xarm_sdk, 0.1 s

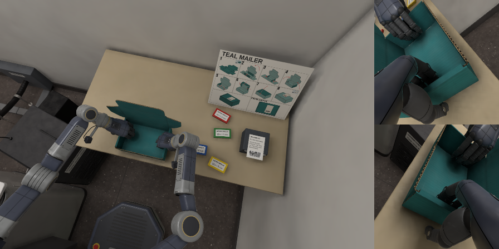R 604 -211 881, -1 -5 -100, 9 99 -5, 36, tips 15 23 124, 21 73 125, 4 74 124, -13 75 121, -27 76 109. L 616 20 881, 0 6 -100, 1 100 6, 35, tips 15 -21 124, 20 -70 125, 4 -72 124, -13 -71 122, -27 -74 109. Base. Camera 421 -348 1883, 31 7 -95, 23 -97 0
right.set_servo_cartesian([604.4, -210.8, 881.0, -177.0, -0.2, 175.1])
right.set_gripper_position(320)
right.move_thumb(15.4, 22.6, 123.6)
right.move_index(20.9, 73.1, 124.7)
right.move_middle(4.4, 74.5, 124.3)
right.move_ring(-12.6, 74.8, 121.2)
right.move_little(-27.4, 76.2, 109.1)
left.set_servo_cartesian([616.1, 19.6, 881.4, 176.8, 0.1, 179.5])
left.set_gripper_position(306)
left.move_thumb(14.7, -21.0, 123.9)
left.move_index(20.0, -69.6, 124.8)
left.move_middle(4.1, -71.6, 124.4)
left.move_ring(-12.6, -71.0, 121.7)
left.move_little(-27.4, -73.6, 109.4)
base.move(0.0, 0.0, 0.0)

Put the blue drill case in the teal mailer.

right.set_servo_cartesian([604.6, -210.9, 880.8, -177.0, -0.2, 175.0])
right.set_gripper_position(295)
right.move_thumb(15.5, 22.1, 123.9)
right.move_index(21.0, 71.6, 125.0)
right.move_middle(4.4, 71.6, 124.9)
right.move_ring(-12.6, 71.4, 121.1)
right.move_little(-27.8, 74.5, 109.1)
left.set_servo_cartesian([616.5, 20.0, 880.8, 176.8, 0.1, 179.5])
left.set_gripper_position(303)
left.move_thumb(15.4, -21.7, 124.3)
left.move_index(20.3, -70.7, 125.6)
left.move_middle(4.1, -71.0, 124.4)
left.move_ring(-12.8, -71.9, 121.9)
left.move_little(-27.5, -73.8, 109.4)
base.move(0.0, 0.2, 0.0)
